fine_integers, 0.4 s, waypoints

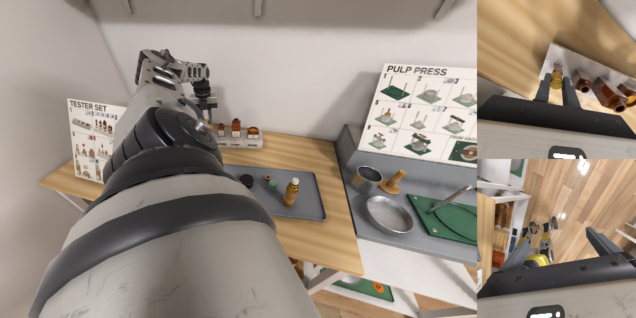R 293 -278 362, 0 0 -100, 0 -100 0, 110. L 190 764 114, 0 0 -100, 96 -27 0, 22. Base. Head 68 43. Camera 71 77 514, 27 67 -69, 93 -38 0
29269,-27817,36219,-31411,3,-3,11000,19034,76444,11436,25023,18969,-42,2222,0,0,0,11863,7555

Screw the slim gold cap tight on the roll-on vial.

29249,-27813,36226,-31411,2,-6,11000,18942,76493,11437,25225,18807,-118,3394,-2,-3,3,11849,7553
